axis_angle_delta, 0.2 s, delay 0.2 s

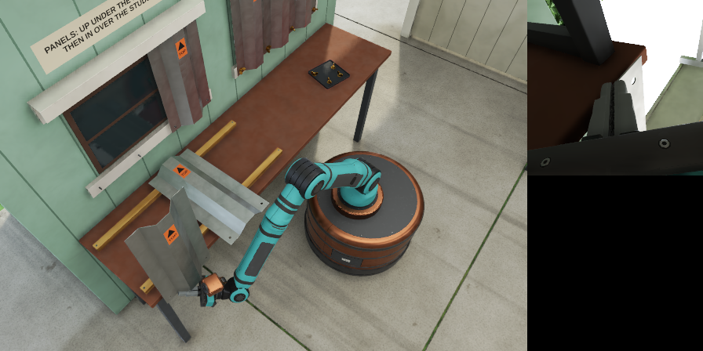R 1014 224 711, 92 -24 29, 24 97 4, 2. Base. Camera 905 884 2289, -21 -54 -82, -92 40 -3

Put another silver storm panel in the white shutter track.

position: -1.0 1.0 12.6; rotation: -0.90 -0.44 0.03 1.3; gripper: 0.0
base: 0.0 0.0 0.0
